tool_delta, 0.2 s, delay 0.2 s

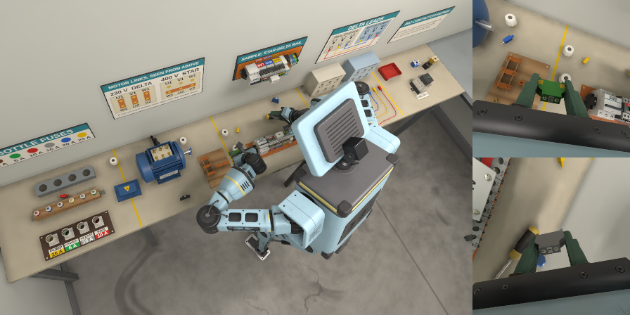R 416 1428 887, -54 72 44, -75 -65 15, 41. L 193 1388 640, -34 73 59, 85 -2 53, 41. Base. Camera 1560, 13 91 40, 99 -14 0

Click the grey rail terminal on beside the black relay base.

R500500500500500500490 L500500500500500500490 B478439500
